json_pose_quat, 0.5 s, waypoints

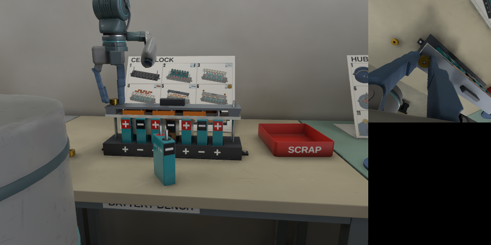R 485 -182 949, 0 0 -100, 16 -99 0, 24. Base. Camera -311 -275 1079, 96 -11 -25, -12 -99 -1
{"arm": {"position": [0.485, -0.182, 0.949], "rotation": [0.001, 0.997, 0.079, 0.002], "gripper": 0.024}, "base": [0.000, 0.000, 0.000]}

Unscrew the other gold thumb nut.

{"arm": {"position": [0.494, -0.173, 0.950], "rotation": [-0.001, 0.811, 0.585, 0.000], "gripper": 0.000}}
